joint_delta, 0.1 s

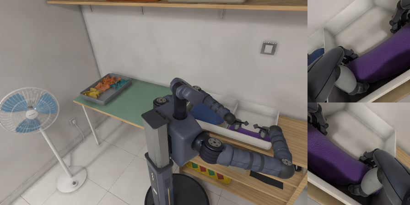R joints 76 50 -88 88 85 -42 7, 610 -194 788, -6 14 -99, 84 53 3, 61, tips 15 9 125, 21 85 126, 4 84 126, -13 85 122, -28 87 110. L joints 84 8 -101 95 43 -86 116, 544 -53 787, 7 -13 -99, -94 -34 -3, 61, tips 15 -9 124, 21 -85 125, 4 -85 126, -13 -85 121, -28 -86 109. Torso joints 581. Base. Camera -452 -640 1880, 38 70 -60, 84 -53 -9

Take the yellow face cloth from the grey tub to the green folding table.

R503495498496500492502501t500500500i500500500m500500500r500500500l500500500 L499502504497505505496501t500500501i500500500m500500500r500500500l500499500 B500500500
